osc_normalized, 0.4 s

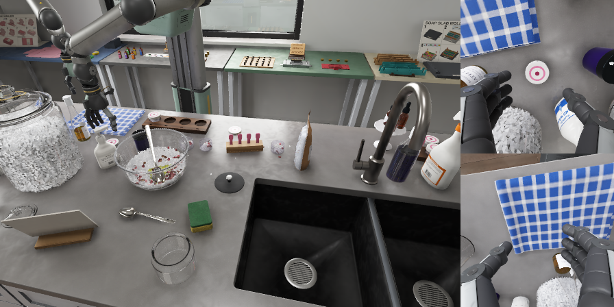R 398 -243 1057, 0 0 -100, -22 98 0, 78, tips 0 -50 145, 23 46 147, 0 46 147, -23 47 147. L 512 13 1008, 0 1 -100, -2 100 1, 80, tips 0 50 144, 23 -48 146, 0 -48 146, -23 -48 147. Base. Camera 1113 936 1597, -69 -38 -62, -47 88 -3

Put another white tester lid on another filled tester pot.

[0.000, 0.000, 0.000, 0.000, 0.000, 0.000, -0.24, 0.000, 0.000, 0.000, 0.000, 0.000, 0.000, 0.000, 0.000, 0.000, 0.000, 0.000, 0.000, 0.002, -0.010, -0.369, 0.000, 0.000, 0.000, -0.27, 0.000, 0.000, 0.000, 0.000, 0.000, 0.000, 0.000, 0.000, 0.000, 0.000, 0.000, 0.000, 0.000, 0.000, 0.000]
